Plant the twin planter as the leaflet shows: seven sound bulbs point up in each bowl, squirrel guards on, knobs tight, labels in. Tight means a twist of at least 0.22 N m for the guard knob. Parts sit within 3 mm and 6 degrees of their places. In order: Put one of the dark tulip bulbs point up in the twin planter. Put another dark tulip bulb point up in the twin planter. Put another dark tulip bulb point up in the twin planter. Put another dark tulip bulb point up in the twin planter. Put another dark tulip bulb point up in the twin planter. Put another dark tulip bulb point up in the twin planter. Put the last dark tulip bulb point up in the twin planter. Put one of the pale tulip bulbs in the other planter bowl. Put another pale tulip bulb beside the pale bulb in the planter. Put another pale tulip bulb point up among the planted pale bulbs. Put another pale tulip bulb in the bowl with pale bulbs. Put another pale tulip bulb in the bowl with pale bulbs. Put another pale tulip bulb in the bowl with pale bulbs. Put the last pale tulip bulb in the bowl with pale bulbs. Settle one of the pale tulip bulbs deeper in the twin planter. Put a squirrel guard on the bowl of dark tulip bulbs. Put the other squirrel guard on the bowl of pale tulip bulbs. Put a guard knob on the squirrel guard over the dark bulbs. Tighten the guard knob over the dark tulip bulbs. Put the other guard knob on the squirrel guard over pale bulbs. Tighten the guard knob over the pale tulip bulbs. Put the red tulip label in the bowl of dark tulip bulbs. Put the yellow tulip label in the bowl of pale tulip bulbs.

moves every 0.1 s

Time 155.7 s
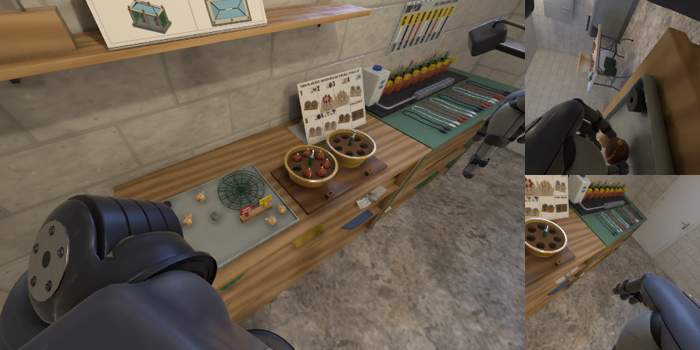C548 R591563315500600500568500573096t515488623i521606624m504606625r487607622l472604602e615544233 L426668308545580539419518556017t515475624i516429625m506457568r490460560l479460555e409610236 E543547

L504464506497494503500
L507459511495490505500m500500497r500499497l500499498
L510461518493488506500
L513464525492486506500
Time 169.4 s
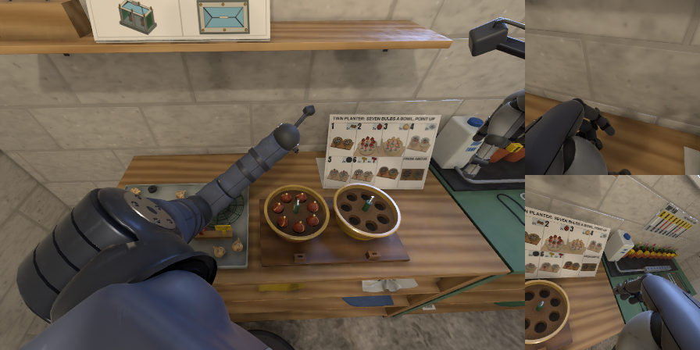C548 R591563315500600500568500573096t515488623i521606624m504606625r487607622l472604602e615544233 L522628398546584529559496419031t515485624i515422625m506456574r490460566l478461559e456621321 E543547

L446499501490510509500
L440501499489510510500e451483504
L438503498490510511500
L439505497490511511500
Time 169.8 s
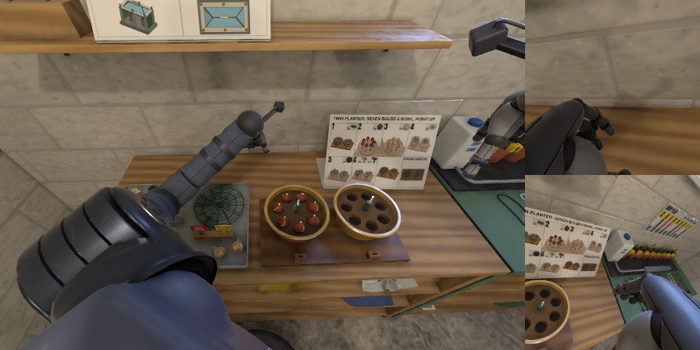C548 R591563315500600500568500573096t515488623i521606624m504606625r487607622l472604602e615544233 L497629396535593510547492412031t515485624i515422625m506456574r490460566l478461559e436615322 E543547

L440507495491511512500
L440508494492510513500
L440509492493510513500
L440510492494510513500
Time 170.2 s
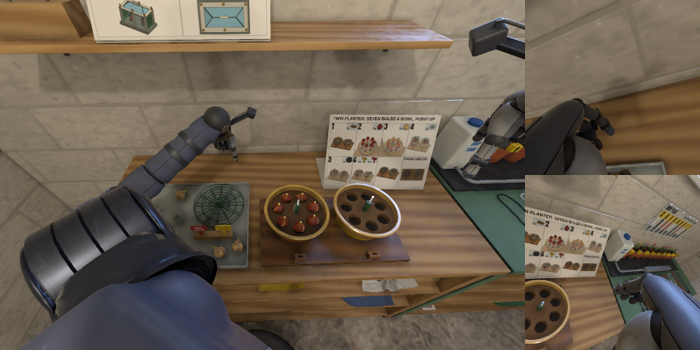C548 R591563315500600500568500573096t515488623i521606624m504606625r487607622l472604602e615544233 L470633393518598495535489407031t515485624i515422625m506456574r490460566l478461559e417606317 E543547

L441511491494511513500
L442512491495511514500
L442513490496510515500
L442514490497510515500
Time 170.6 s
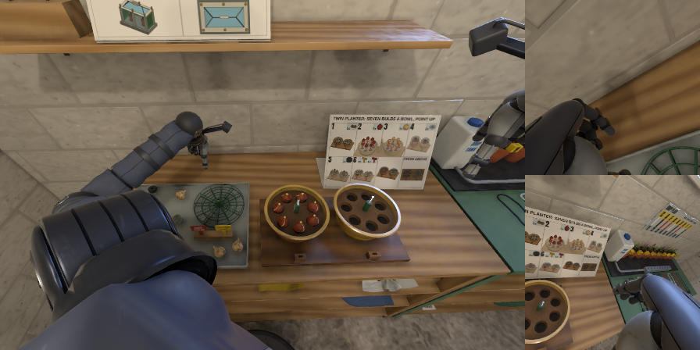C548 R591563315500600500568500573096t515488623i521606624m504606625r487607622l472604602e615544233 L444638389496599487522488403031t515485624i515422625m506456574r490460566l478461559e404600308 E543547

L442515489498510515500
L442515489499510515500
L442516489500510515500e482492471
L442517489501511515500e483491471
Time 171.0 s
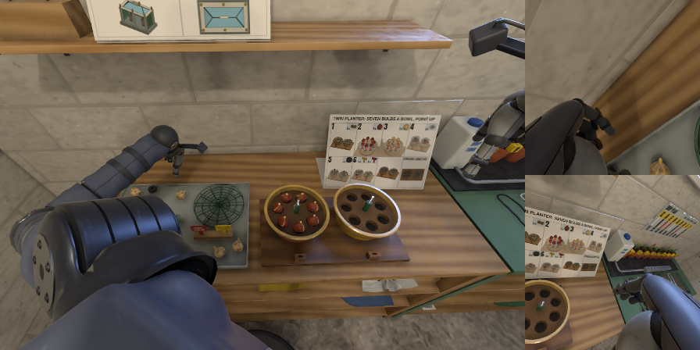C548 R591563315500600500568500573096t515488623i521606624m504606625r487607622l472604602e615544233 L418645384473596488509490401031t515485624i515422625m506456574r490460566l478461559e396598296 E543547

L442519490502510515500e486493471
L443519490502510515500
L443520491503510516500
L444521492505510516500e499508471
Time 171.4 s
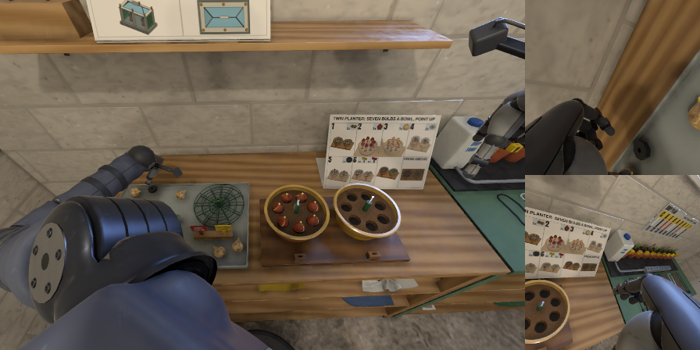C548 R591563315500600500568500573096t515488623i521606624m504606625r487607622l472604602e615544233 L392653381451587497495494400031t515485624i515422625m506456574r490460566l478461559e391595284 E543547

L449521494505509514500e503513475
L456520495505508512500
L466519497505507511500
L476518498504506510500
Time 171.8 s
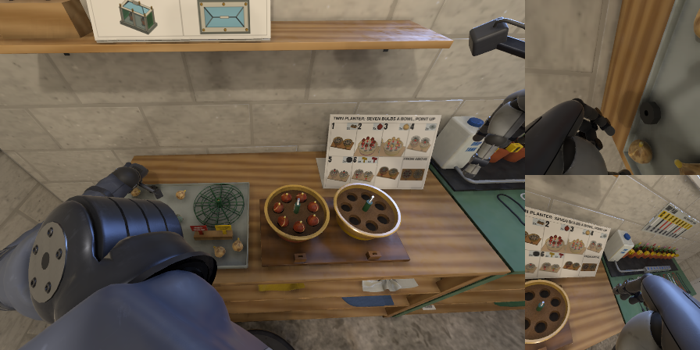C548 R591563315500600500568500573096t515488623i521606624m504606625r487607622l472604602e615544233 L374661379437577509485499401031t515485624i515422625m506456574r490460566l478461559e392599276 E543547

L488511500502503506500
L497504500501501502500
hold
hold
hold
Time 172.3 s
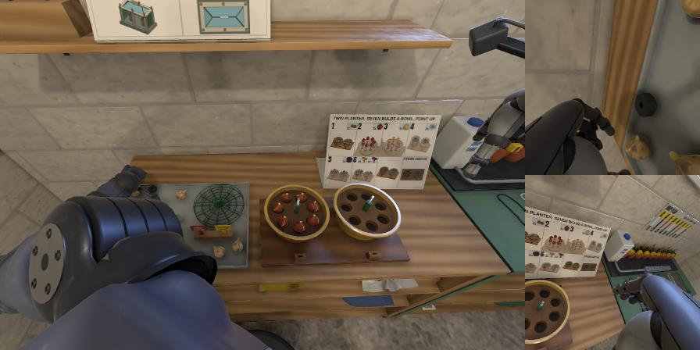C548 R591563315500600500568500573096t515488623i521606624m504606625r487607622l472604602e615544233 L372663380434575512483500402031t515485624i515422625m506456574r490460566l478461559e393601275 E543547

hold
L501509500
L501518501
L500520501
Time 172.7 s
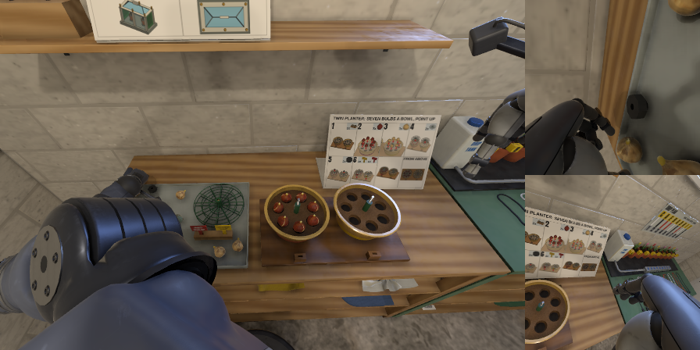C548 R591563315500600500568500573096t515488623i521606624m504606625r487607622l472604602e615544233 L373668380434575511483500401031t515485624i515422625m506456574r490460566l478461559e394603275 E543547

L500517500
L500510499
L500504499
hold
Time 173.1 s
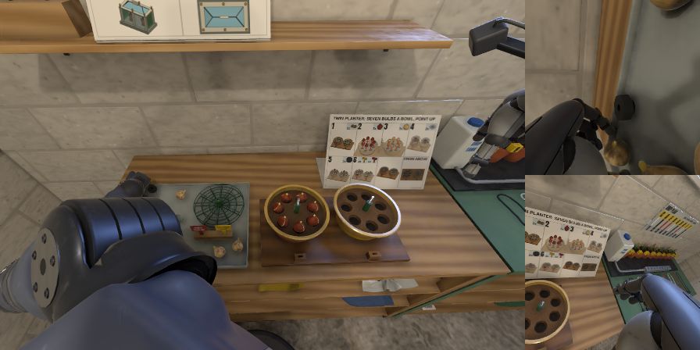C548 R591563315500600500568500573096t515488623i521606624m504606625r487607622l472604602e615544233 L372672380434575511483500401031t515485624i515422625m506456574r490460566l478461559e396606276 E543547

hold
Lt500494500i499504500
Li499505500
Lt500494500i500505500
Lt500496500i500505500
